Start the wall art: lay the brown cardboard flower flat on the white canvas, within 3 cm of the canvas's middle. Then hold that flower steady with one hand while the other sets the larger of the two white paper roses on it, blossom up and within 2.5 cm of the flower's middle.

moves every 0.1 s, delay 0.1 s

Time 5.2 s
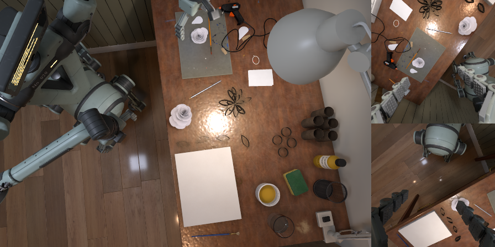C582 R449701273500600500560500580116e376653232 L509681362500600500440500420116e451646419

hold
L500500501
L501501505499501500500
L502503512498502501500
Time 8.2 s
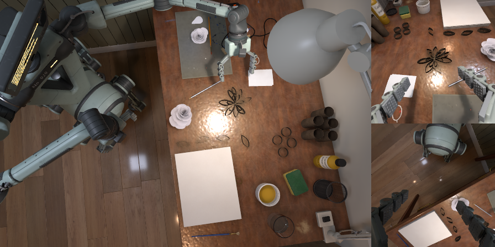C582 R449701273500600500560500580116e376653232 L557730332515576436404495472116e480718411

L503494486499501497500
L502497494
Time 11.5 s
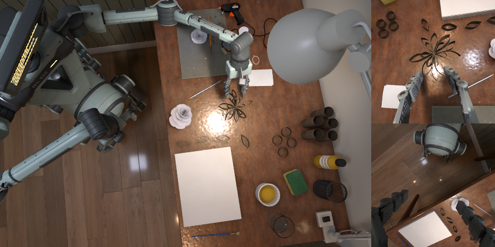C582 R449701273500600500560500580116e376653232 L555734318512590458403500474057e487713391

L482499453e503497476
L481499453
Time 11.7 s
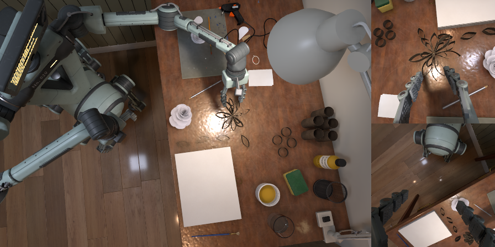C582 R449701273500600500560500580116e376653232 L550733305512590458404500474057e488712384

L480499453
L481499454
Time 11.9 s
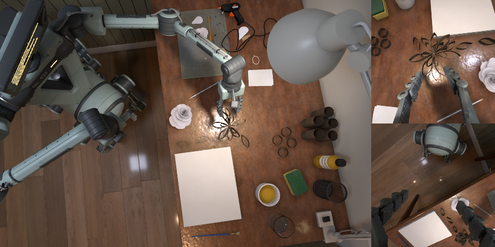C582 R449701273500600500560500580116e376653232 L547733297511590458403500474057e488712380

L481499454500499500500
L481500454
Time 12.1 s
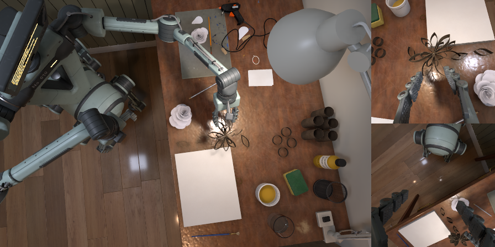C582 R449701273500600500560500580116e376653232 L543733287512590458403500474057e488712374

L481500454
L481499454
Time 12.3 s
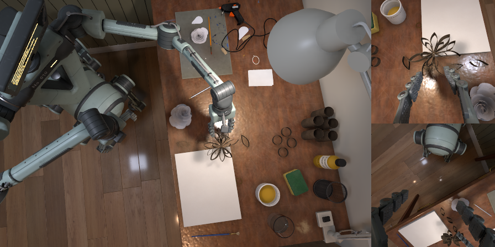C582 R449701273500600500560500580116e376653232 L538733274511590459404500473057e487711362

L481499453
L481500453
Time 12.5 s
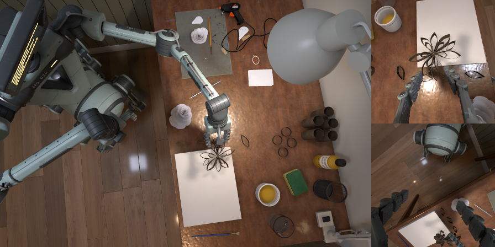C582 R449701273500600500560500580116e376653232 L535733266511590459404500473057e486711358

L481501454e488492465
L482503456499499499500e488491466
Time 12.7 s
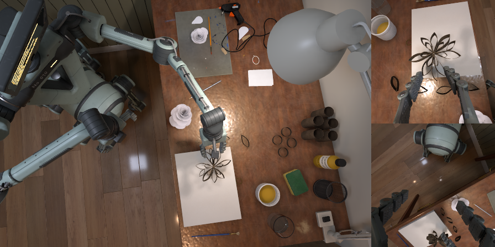C582 R449701273500600500560500580116e376653232 L530733256511590459404500473057e484709349

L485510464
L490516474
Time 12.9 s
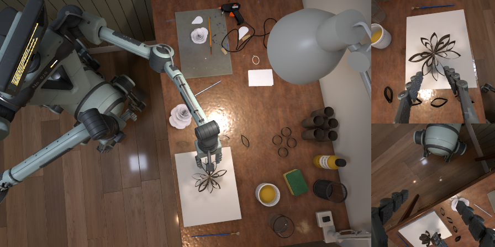C582 R449701273500600500560500580116e376653232 L526733246512590459404500473057e481707341

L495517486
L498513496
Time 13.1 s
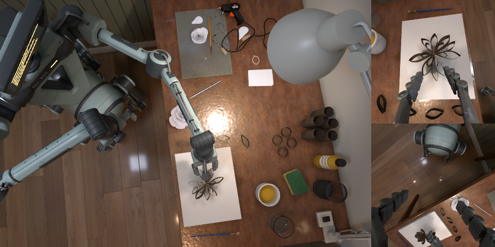C582 R449701273500600500560500580116e376654232 L524737239512590458404500472057e479708337

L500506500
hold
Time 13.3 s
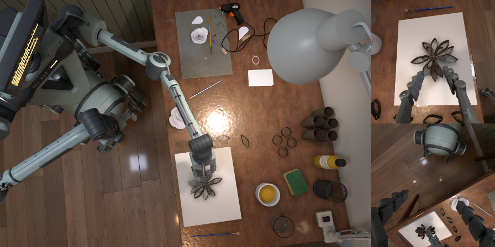C582 R449701273500600500560500580116e376653232 L523740238512590458404500472053e478709336

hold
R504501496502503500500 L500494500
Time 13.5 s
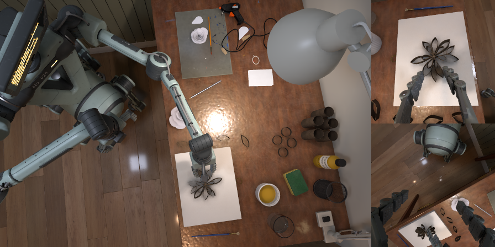C582 R449701273500600500560500580116e376653232 L524740238513590458404500472053e478710336

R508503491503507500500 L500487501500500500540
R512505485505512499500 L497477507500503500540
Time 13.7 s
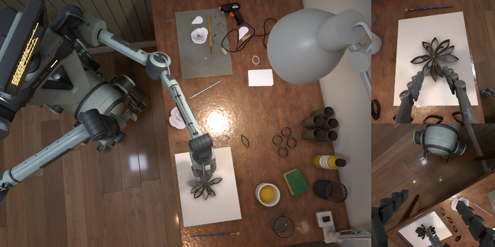C582 R450701272500600502563499578116e376655231 L524738238512590458404500472053e478708336

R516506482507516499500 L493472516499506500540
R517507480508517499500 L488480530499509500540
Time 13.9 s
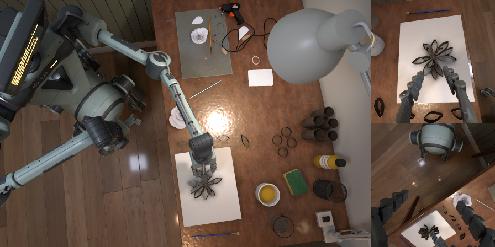C582 R453702268501600506571495571116e377657230 L523733240511590457403500475056e480707339

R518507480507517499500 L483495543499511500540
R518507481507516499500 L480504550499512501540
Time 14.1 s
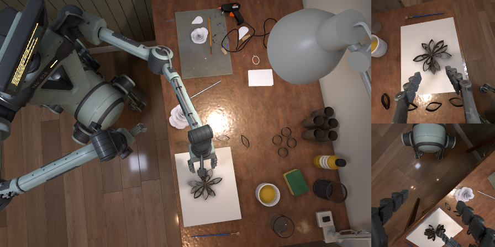C582 R456703265502599511577492563116e377658229 L520729245510589456402501480072e482708344

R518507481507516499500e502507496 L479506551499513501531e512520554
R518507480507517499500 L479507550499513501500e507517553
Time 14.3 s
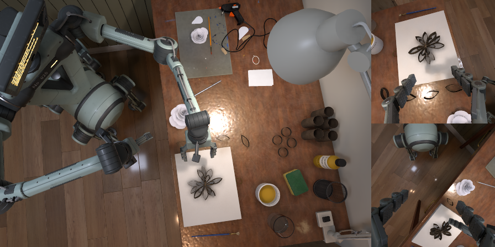C582 R461705260505598517586487549116e378661227 L515730259505588454400501491105e486716362

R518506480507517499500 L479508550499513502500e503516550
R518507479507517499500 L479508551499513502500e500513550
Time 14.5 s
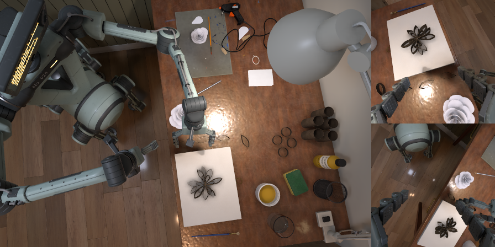C582 R464706256507598521590485540116e378662227 L511731267502588452400501498116e487717368

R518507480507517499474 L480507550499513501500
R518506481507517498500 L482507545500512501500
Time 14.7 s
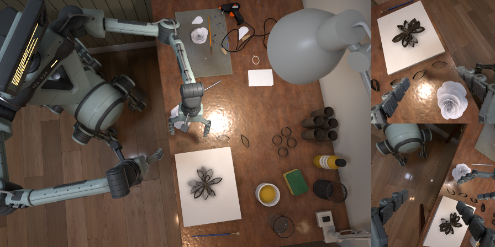C582 R469708251511596526596483524116e380666226 L505733281496587451400501510116e486722385

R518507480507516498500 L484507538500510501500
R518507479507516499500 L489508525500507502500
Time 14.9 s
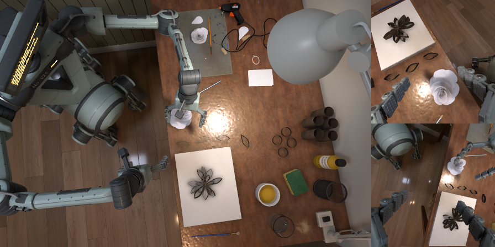C582 R473710247516594530598481510115e380668225 L501734290492587451402501518116e485723393

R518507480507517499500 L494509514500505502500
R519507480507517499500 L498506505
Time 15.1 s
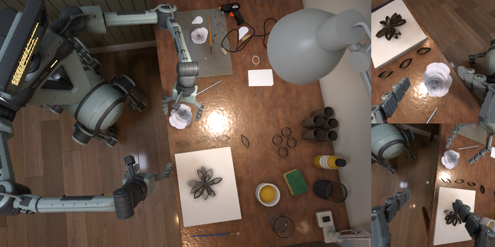C582 R476711243519593532598480500102e381670225 L499735294490587451402501521116e484724396

R518506479507517499500
R518506480507517498500
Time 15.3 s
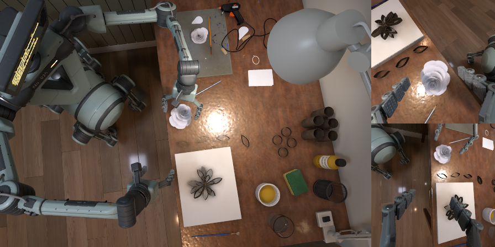C582 R481712239523591535597480486090e383672224 L499737296488586451403500524116e484724397

R518507480507517498500
R518507479507517499500
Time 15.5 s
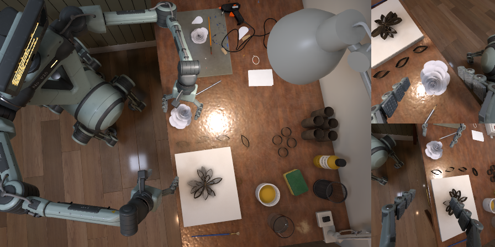C582 R485714234529589537594481473090e384675224 L499737296488586451403500524116e484724397

R519507480507517499500
R519507480507517498500
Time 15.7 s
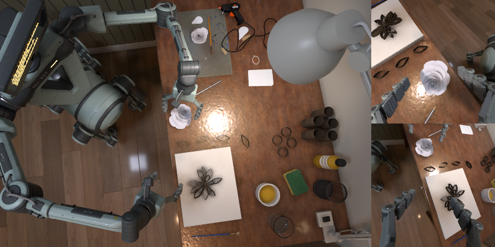C582 R489715230534586537590482459090e386677224 L499737296488586451403500524116e484724397

R518508481507517499500
R518510481507517499500
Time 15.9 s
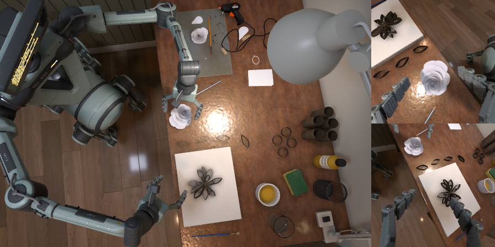C582 R493717225540584538583484447090e388679225 L499737296488587451403500524116e484724397

R519512483507516499500
R518515485507516498500
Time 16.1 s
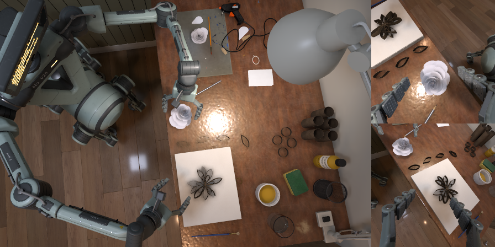C582 R498720220546581537574488433090e391684226 L499737296488587451403500524116e484724397

R518518488507517498500
R515521492507518499500e497509494
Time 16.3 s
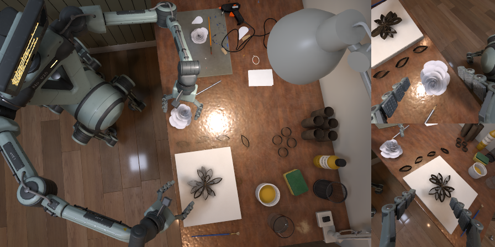C582 R501722218550579536567491427090e392685226 L499737296488587451403500524116e484724397

R513522497507517499500e493507492
R509519499506513499500e492505493
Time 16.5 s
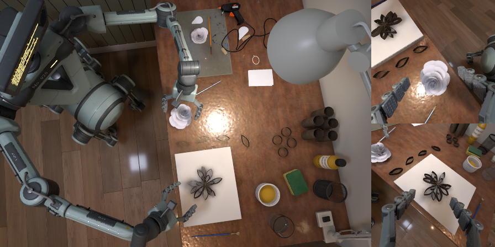C582 R505728216556576532554496416090e391688224 L499737296488587451403500524116e484724397

R505514501504509499500
R502507501
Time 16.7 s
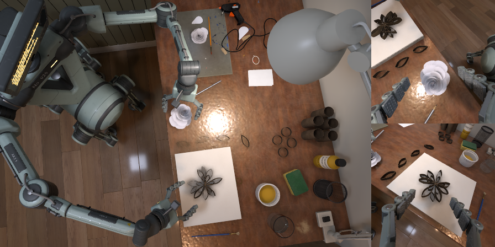C582 R507731216559575531548499412090e390689224 L499737296488587451403500524116e484724397

hold
R500500500500500500500
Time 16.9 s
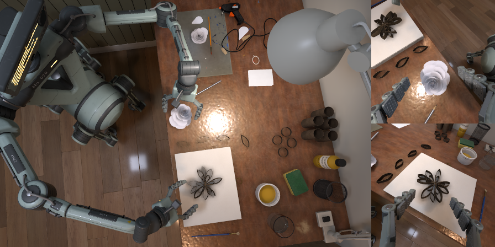C582 R507733216560574530544500410090e389689223 L499737296488586451403500524116e484724397

hold
R500500501 L500501500
R503505501 L500506500500501500500
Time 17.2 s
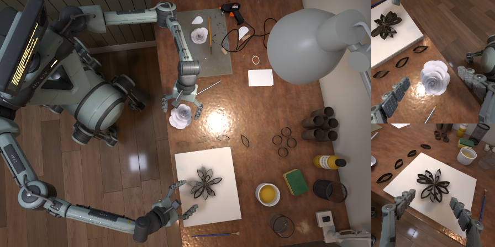C582 R507733216560574530544500410090e389689223 L499737296488587451403500524116e484724397

R505511502 L500513500
R507519503 L500521500500501500500
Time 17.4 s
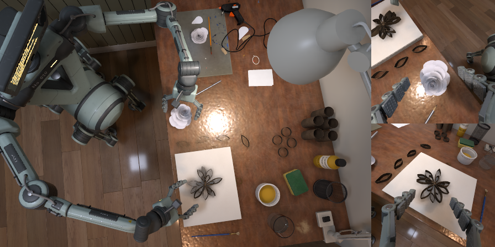C582 R508735217560574530544500410090e390690223 L499740296487587451403500525116e483725397

R507523503 L500526501
R506520503 L501523500500501500500
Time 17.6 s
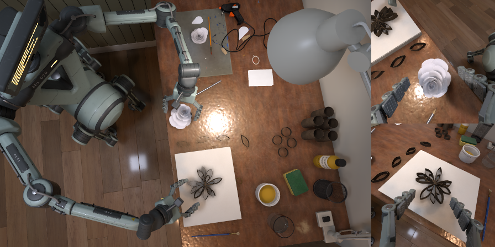C582 R510741217560574530544500410090e392693224 L499746296487587452403500525116e482728399

R502514501500501500474 L500515500500501500471
R500507500 L499507500
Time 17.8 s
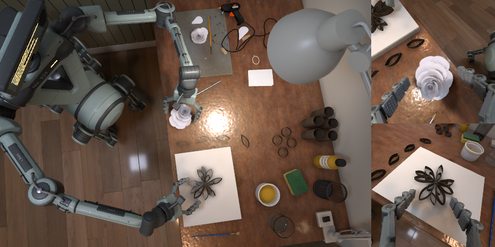C582 R511743218560574530544500410090e393694225 L499749296487587452403500526116e482728399

L500503500
R500501500
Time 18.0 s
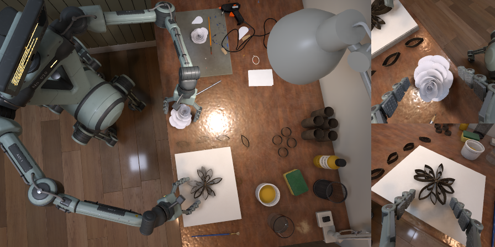C582 R511744218560574529543500410090e392695224 L499750296487587452403500526116e482729400

L500500500
hold
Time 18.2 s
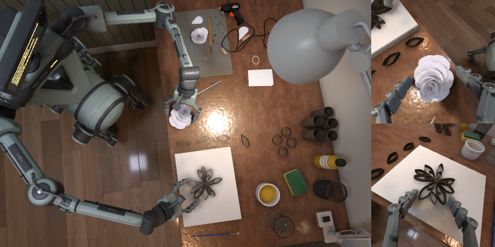C582 R511745218560574529543500410074e392695224 L499750296487587452403500526103e482729400

hold
hold
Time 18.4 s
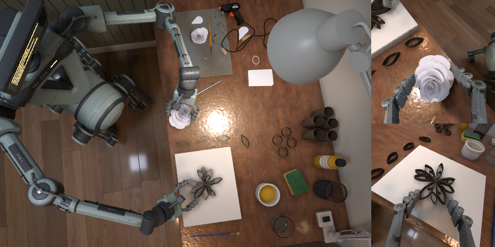C582 R511745218560574529543500410068e392695224 L499750296487587452403500526091e482729400

R500500500500500500495
L500500500500500500496
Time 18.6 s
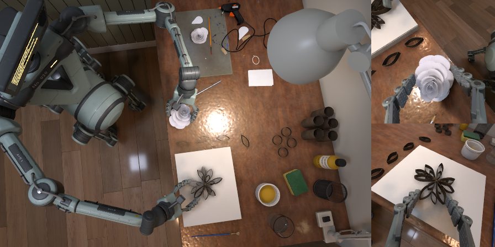C582 R511745218560574529543500410067e392695224 L499750296487587452403500526091e482729400

hold
hold
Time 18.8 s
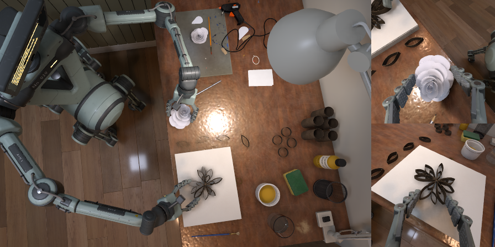C582 R511745218560574529543500410067e392695224 L499750296487587452403500526091e482729400

L500495500
L500487500500499500500
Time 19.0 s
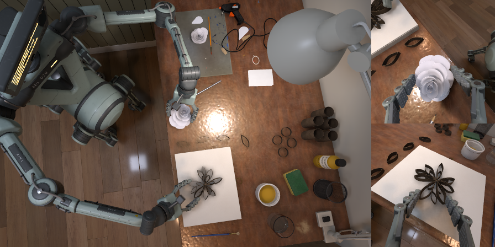C582 R511745218560574529543500410067e392695224 L499750296487587452403500526091e482729400

R500501500 L501475498500497500500
L502467494500494500500
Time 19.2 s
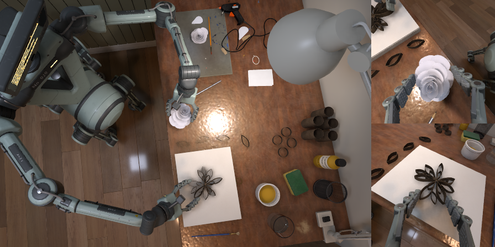C582 R511745218560574529543500410067e392695224 L499744295488586451403500524091e482727398

L507466480500490500500
L512471466500488500500
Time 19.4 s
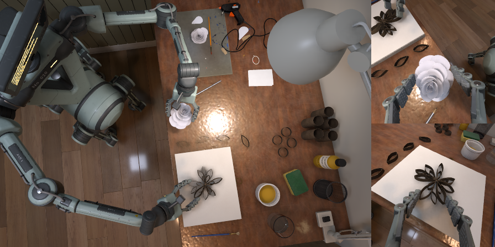C582 R511745218560574529543500410067e392695224 L500738294490586451402500519091e483726397

L515483456500487500500
L517493451500487499500
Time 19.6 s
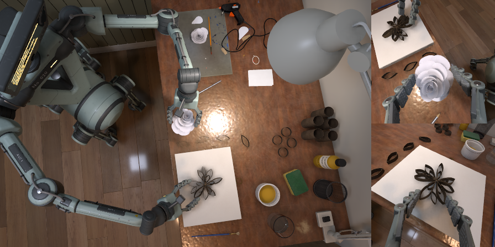C582 R511745218560574529543500410067e392695224 L504732282495587450400499507091e486722383

L517499449499487499500
L517500449499486499500
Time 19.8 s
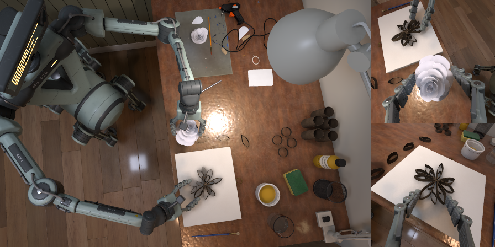C582 R511745218560574529543500410067e392695224 L507731274499587451400499500091e487721378

L518499449499486499500
L518499449499486499500e494485455
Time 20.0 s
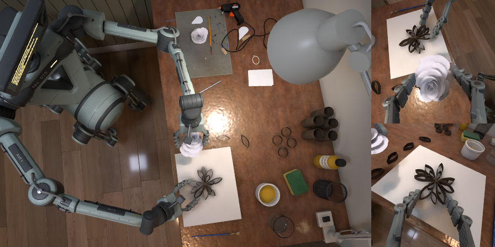C582 R511745218560574529543500410067e392695224 L512731260505587451401499487091e486718362

L518500450499486499500
L518500450499487498500
